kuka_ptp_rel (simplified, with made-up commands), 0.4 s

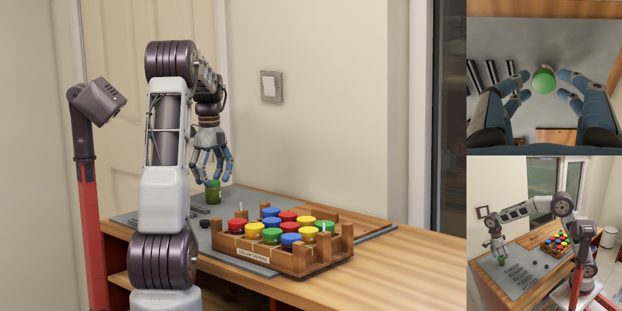R joints -45 19 93 0 68 36, 706 381 79, 0 0 -100, 99 14 0, 44, tips 18 -30 147, 18 30 146, -18 30 146, -18 -32 146. Torso joints 246. Base. Camera -418 -1314 601, 56 80 -22, 81 -58 -5

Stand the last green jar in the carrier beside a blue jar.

PTP_REL {A1 -0.05, A2 0.25, A3 0.74, A4 0.00, A5 -0.99, A6 0.04}
GRIP(29.5)
SET_thumb({thumb_x 0.0, thumb_y 7.3, thumb_z 0.0})
SET_index({index_x 0.0, index_y -6.4, index_z 0.0})
SET_middle({middle_x 0.0, middle_y -6.4, middle_z 0.1})
SET_ring({ring_x 0.0, ring_y 5.3, ring_z 0.1})
